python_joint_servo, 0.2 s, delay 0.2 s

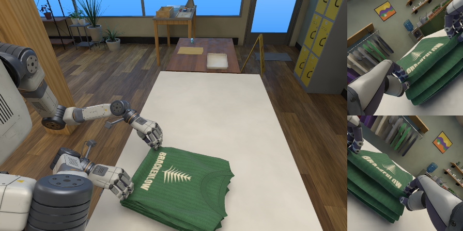R joints 73 -3 -129 111 -164 114 -41, 412 26 88, 45 -7 -89, 88 -15 46, 2, tips 19 42 123, 20 60 126, 4 57 125, -12 52 122, -27 53 109. L joints -13 19 7 115 -123 48 140, 481 230 88, 39 -24 -89, -76 46 -45, 2, tips 16 -42 122, 22 -60 126, 4 -59 125, -12 -55 122, -28 -56 109. Torso joints 796. Base. Camera 615 -376 711, -6 80 -60, 100 5 -3
right.servo_j([1.279, -0.055, -2.253, 1.940, -2.864, 1.981, -0.718])
right.gripper.move(0.002)
right.move_thumb(0.019, 0.042, 0.123)
right.move_index(0.020, 0.060, 0.126)
right.move_middle(0.004, 0.057, 0.125)
right.move_ring(-0.012, 0.052, 0.122)
right.move_little(-0.027, 0.053, 0.109)
left.servo_j([-0.226, 0.340, 0.127, 2.011, -2.144, 0.845, 2.452])
left.gripper.move(0.002)
left.move_thumb(0.016, -0.042, 0.122)
left.move_index(0.022, -0.060, 0.126)
left.move_middle(0.004, -0.059, 0.125)
left.move_ring(-0.012, -0.055, 0.122)
left.move_little(-0.028, -0.056, 0.109)
torso.move(0.796)
base.move(0.000, 0.000, 0.000)

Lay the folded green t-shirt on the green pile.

right.servo_j([1.264, -0.095, -2.287, 1.922, -2.846, 2.006, -0.671])
right.gripper.move(0.000)
right.move_thumb(0.018, 0.063, 0.113)
right.move_index(0.020, 0.041, 0.119)
right.move_middle(0.005, 0.051, 0.122)
right.move_ring(-0.013, 0.052, 0.121)
left.servo_j([-0.262, 0.343, 0.136, 2.006, -2.097, 0.815, 2.402])
left.gripper.move(0.000)
left.move_thumb(0.018, -0.059, 0.114)
left.move_index(0.020, -0.046, 0.121)
left.move_middle(0.004, -0.053, 0.122)
left.move_ring(-0.012, -0.054, 0.122)
